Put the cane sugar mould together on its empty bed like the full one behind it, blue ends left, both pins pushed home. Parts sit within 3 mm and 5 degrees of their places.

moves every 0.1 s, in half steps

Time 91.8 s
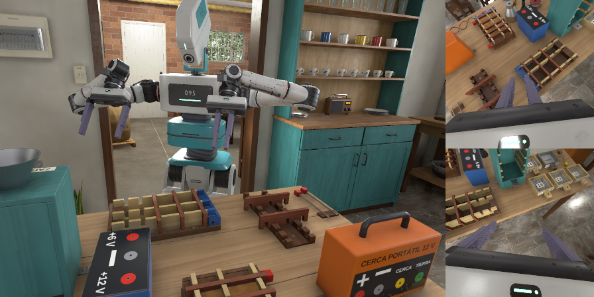C518 R394567478488582444402500521128e346551547 L499567455488582444402500520027e579531505

hold
hold
hold
hold
B502500505
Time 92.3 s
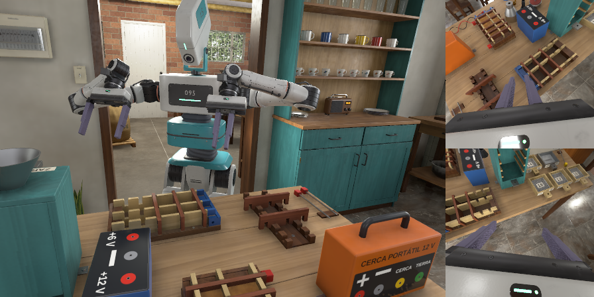C518 R394567478488582444402500521128e346551547 L499567455488582444402500520027e579531505

B505500516
B510500529
L503500499 B514501541
R502500497 B517501552
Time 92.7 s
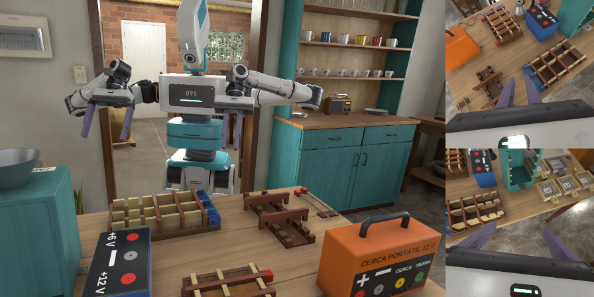C518 R402567468493582443401500513128e349551533 L509567454493582443401500512027e585531511

R504500498 L503502499 B520501561
B522501567
B524501571
B524502573
